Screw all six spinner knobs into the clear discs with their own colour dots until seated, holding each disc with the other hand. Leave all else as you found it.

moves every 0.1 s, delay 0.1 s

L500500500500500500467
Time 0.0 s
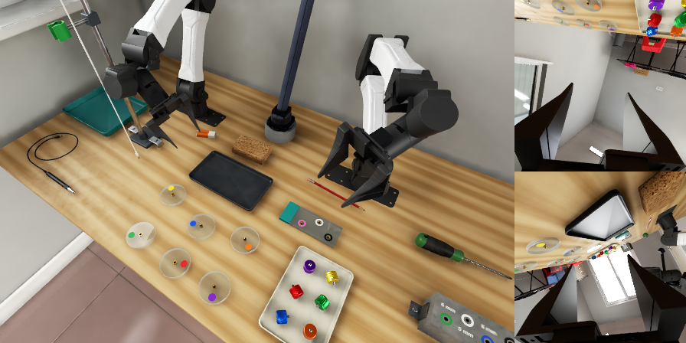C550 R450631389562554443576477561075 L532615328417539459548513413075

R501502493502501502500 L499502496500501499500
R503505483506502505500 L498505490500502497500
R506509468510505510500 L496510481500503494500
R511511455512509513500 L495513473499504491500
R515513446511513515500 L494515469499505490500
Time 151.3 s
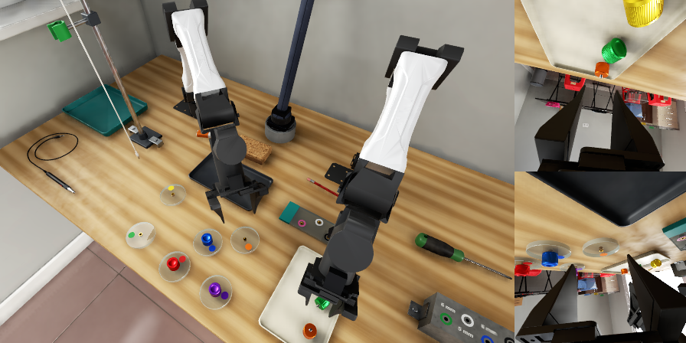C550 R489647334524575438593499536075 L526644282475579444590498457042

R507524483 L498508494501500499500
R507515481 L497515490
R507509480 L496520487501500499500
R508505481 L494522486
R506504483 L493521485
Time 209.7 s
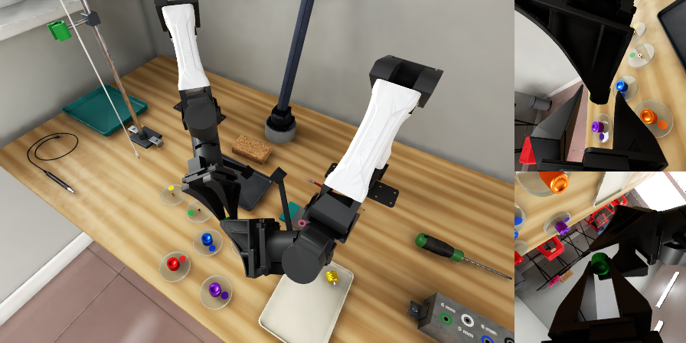C550 R485621320521532408586449502024 L480628318412543522548572551048

R498488516 L502506486
R496488519500499500500 L504507484499500500460
R494494517504497505500 L502510495496500497460
R492503514509495512500 L499512510493500493460
R487514514516492520500 L496518525487499488474
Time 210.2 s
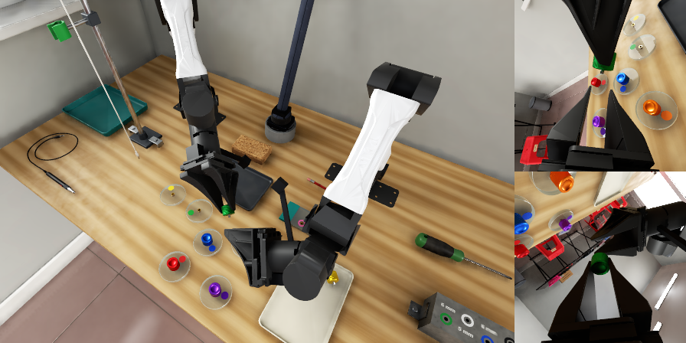C550 R483620326522537410589454503024 L481632316414546521550572548006

R481518515521490526500 L494522540482499485500
R477518516524486528500 L492525547479498485500
R477520517525484527500 L492525547477497487500
R477522519527482525500 L492524546477496489500
R477523520528480524500 L491523545477495492500
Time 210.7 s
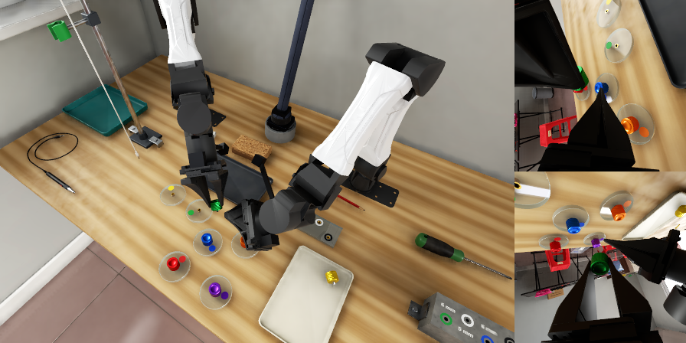C550 R474629334516573434599490512024 L477642334425566502564572528000

R476523519529478521500 L486524539480495495500
R475523519529477518500 L481525529484495497500
R475523519529476515500 L479521516490496499500
R477523518528477512500 L480517505
R482525515523482508500 L485514500
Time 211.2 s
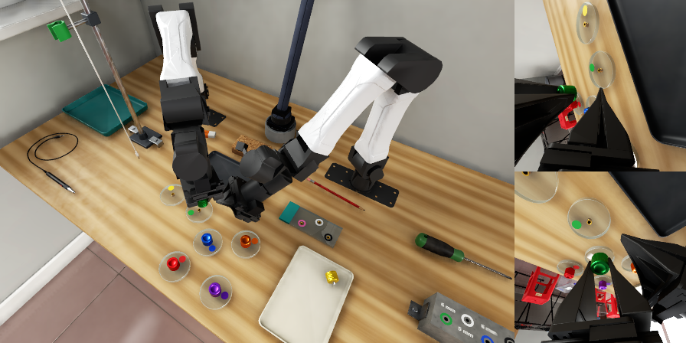C550 R464639342508597476589504545024 L470651345429568483566573516000

R488526511517487505500 L489509499
R492522507 L493504498
R496516502
R498509500502499500500
hold
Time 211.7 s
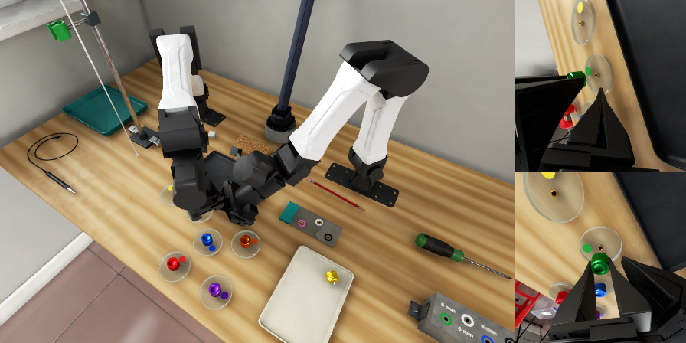C550 R461646345506599490584501555024 L468654345429569483567573516000

R498505501 L497499500
hold
hold
hold
R500503500500500500500 L496503500
R501504500 L494508501500501500500
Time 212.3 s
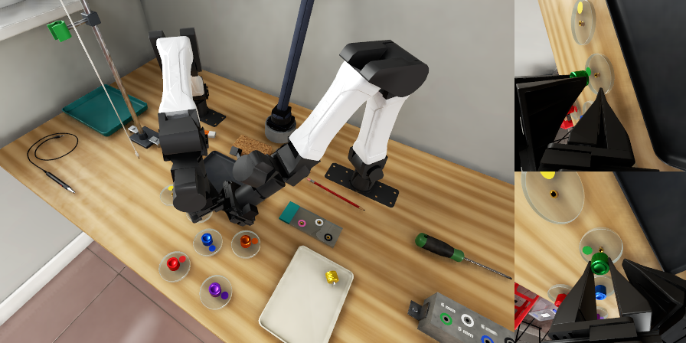C550 R461647345506599491583501555024 L467654345429569483567573516000

R501505500 L496512501500501499500
R501503501499501500500 L498513501
L498509501
L499507501500500500500
R501499500 L502509501500500498500
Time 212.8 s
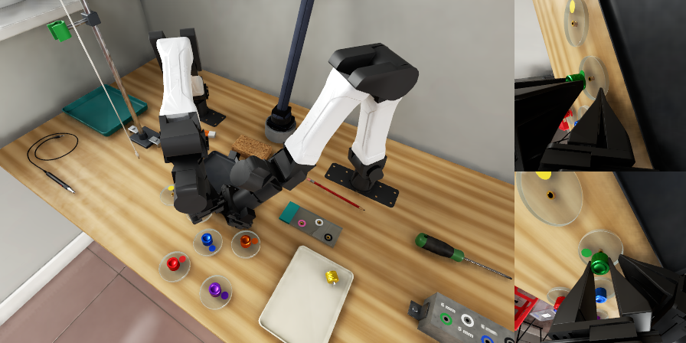C550 R461649345505599491584501555024 L466658345429569483567573516000

L505512501500500496500
L509517502500500494500
L513522503500500492500
L517528503501500489500
L519530503
L520531505501500488500
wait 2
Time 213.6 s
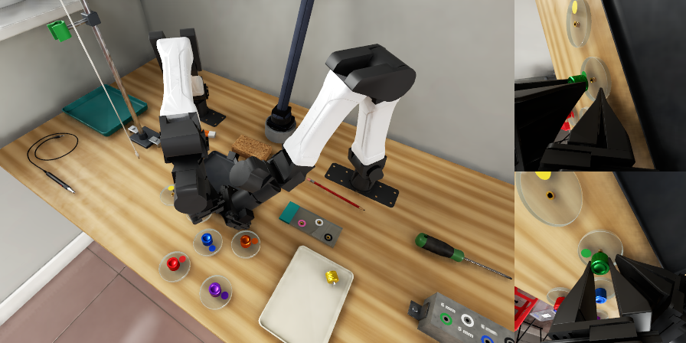C550 R461649345506599490584501555024 L465658345429568483566573515000

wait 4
R501501499
R501504499
R501505500
R501504500500500500500
R501503501
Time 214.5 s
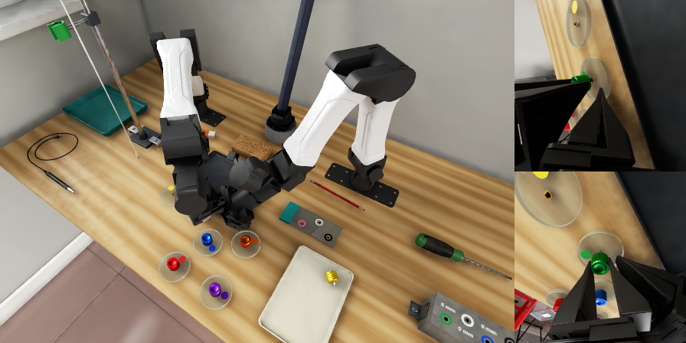C550 R461651345506599490584501555024 L465658345429568483566573515000

R502503502501500500500
R501504502
R501505503502500500500
hold
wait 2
R502501499500523499500
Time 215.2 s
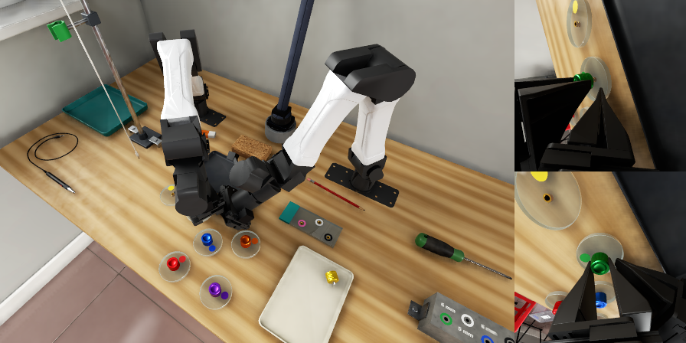C550 R461651346506599491584500555024 L465658344428568483566574515000

R502499498500547498500
R504499498500564497500
R504498498500569496500
R504499498500570496500
R504499498500570496500
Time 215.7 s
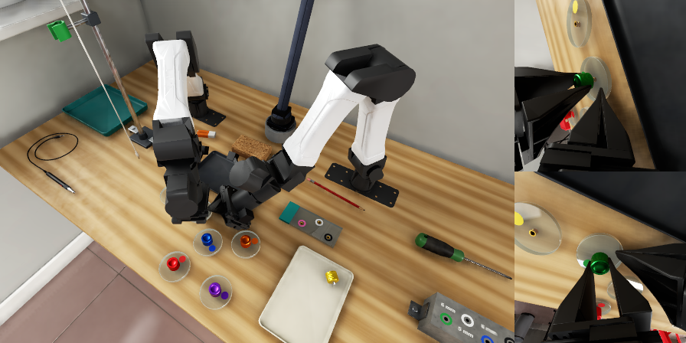C550 R460651345500599489600499493024 L465658344428568483566574515000

R504500498500570496500
R504500498500566496500 L521529505501500488500
R504500498500547496500 L512518504501500492500
R504500497499525497500 L504507502500500497500
R504500497 L502505502500500498500
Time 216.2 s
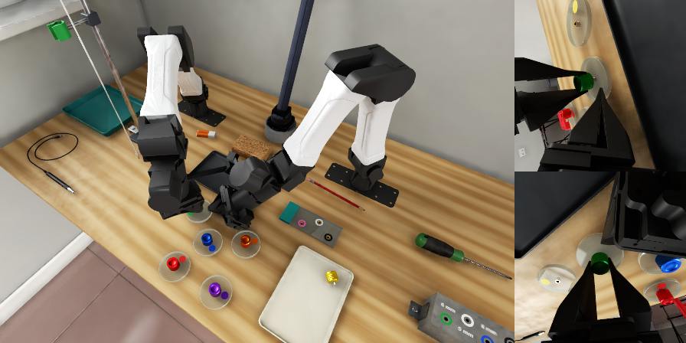C550 R460651346495600494551497414024 L465658345428567483566574515000

R503498497 L504505502
R503489497 L509501502
R505478497497496497500 L517496503
R506466497488480493500 L531488503500502497500
R508459498478461489500 L545485503501504496540
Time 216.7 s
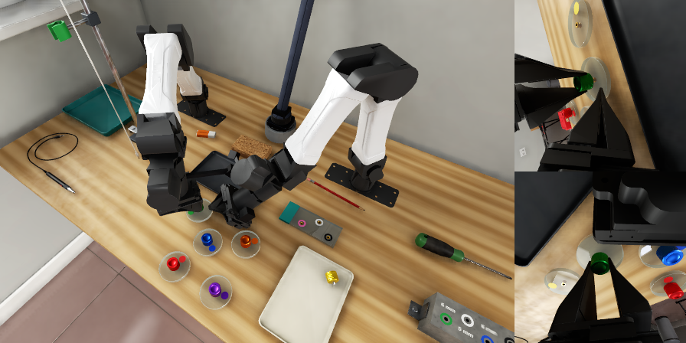C550 R461648346497600494547496412024 L467655345427566482565575515000

R508459499469449490500 L556486499503507496540
R506462500464444493500 L564492497507509497540
R506468500460444498500 L555485503513510509540
R507475502458445503500 L537470509519510523526
R507478503456447507500 L518459513523511531500
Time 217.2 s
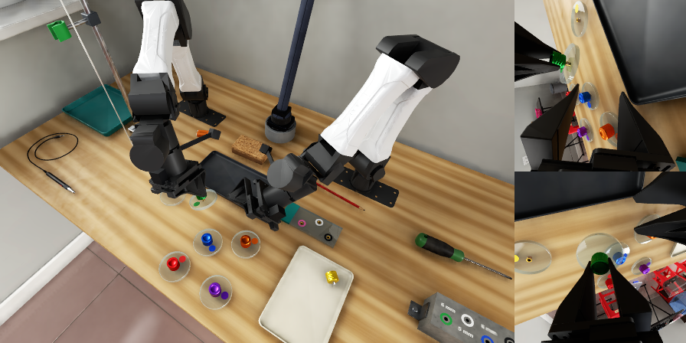C550 R465634346527587458590462479024 L487646344421561496560578515075

R508477502454450511500 L504454509524513534500
R508475501451453514500 L492454498522515530500
R507474500449456517500 L484460485519518524500
R507475501446459520500 L479466473516518517500
R507475502445462522500 L476471466512518513500
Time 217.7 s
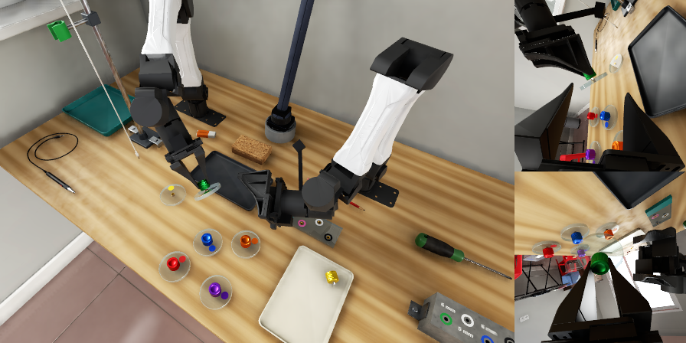C550 R468626347553556437578496562024 L485627344406518529528590534075

R507475503444465523500 L473475466509518509500
R506474504443468524500 L469478472506517506500
R506473504441471525500 L466484485504512504500
R506473505440473526500 L466490499502507502500
R506473505438476527500 L473497510501505500500
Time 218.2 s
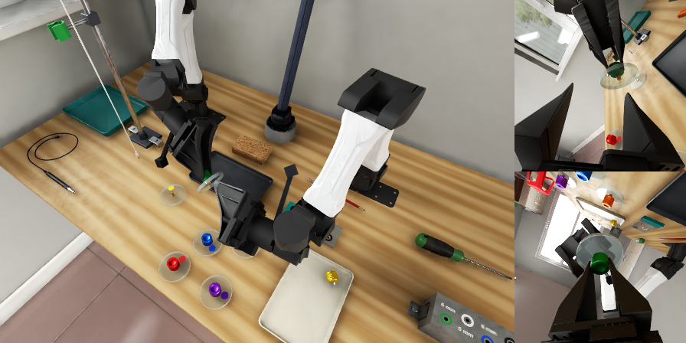C550 R470617348572524435530573561024 L472617332413503550525589538075

R505472505438478526500 L481499510
R505475505442481524500 L489499505
R505480506448484522500
R504485506459489517500
R503489505470492512500
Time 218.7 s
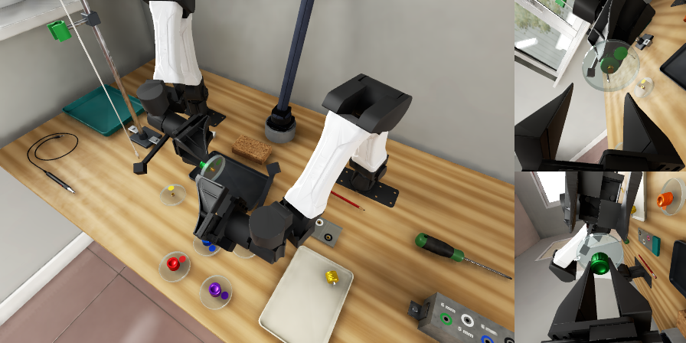C550 R472608350586503448489599487024 L466616335415503553527589538075

R501493503482496507500
hold
hold
R500497501
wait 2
L499498505
